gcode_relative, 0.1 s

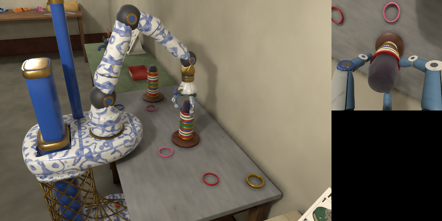R 457 -2 183, -1 -12 -99, 2 99 -12, 63, tips 0 -46 149, 30 20 134, -30 20 134. Base. Camera -9 -990 837, 29 80 -52, 95 -33 2

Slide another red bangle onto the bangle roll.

G91 G1 X0.0 Y0.0 Z6.2 A0.0 B0.0 C0.0 S68.1
M100 (thumb) 0.0 -1.4 0.1
M100 (index) 1.1 0.3 1.3
M100 (middle) -1.2 0.2 1.3
